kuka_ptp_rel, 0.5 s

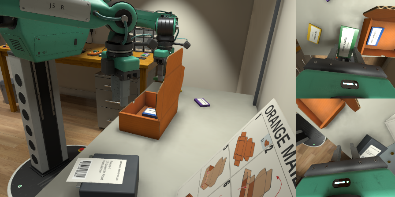R joints 102 34 -106 92 100 -81 -18, 627 -162 973, -2 0 -100, 96 -27 -2, 30. L joints 76 51 -80 115 81 -93 72, 520 228 920, 0 0 -100, 15 -99 0, 49. Torso joints 615. Base. Camera 1009 -572 1213, -53 75 -39, 81 59 3

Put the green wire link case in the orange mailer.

R: PTP_REL {A1 0.10, A2 0.01, A3 0.02, A4 0.13, A5 0.02, A6 -0.05, A7 0.12}
L: PTP_REL {A1 0.01, A2 -17.16, A3 -1.52, A4 -11.72, A5 -2.93, A6 -0.26, A7 9.25}
L: GRIP(46.3)
